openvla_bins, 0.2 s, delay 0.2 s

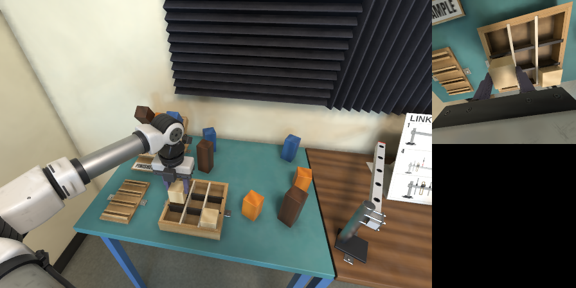R -121 138 652, 0 78 63, 98 11 -13, 48. Base. Camera 614, 0 -78 -63

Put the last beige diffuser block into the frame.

128 131 130 128 129 127 89 128 128 128
